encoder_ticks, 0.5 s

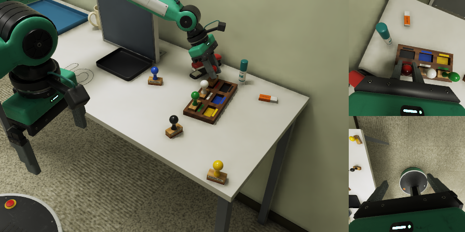R joints 107 12 -89 84 -74 96 -107, 577 36 337, 0 0 -100, 0 -100 0, 110. L joints 90 79 -112 71 107 -39 -16, 611 714 68, 51 -2 -86, -2 -100 1, 26. Torso joints 606. Camera 952 -249 774, -35 66 -67, 89 45 -1
3265,2184,1037,3004,1207,3142,833,110,3072,2951,774,2858,3265,1603,1861,26,606

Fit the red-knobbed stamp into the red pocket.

3265,2184,1037,3005,1207,3142,833,110,3054,2944,774,2850,3277,1618,1852,0,606
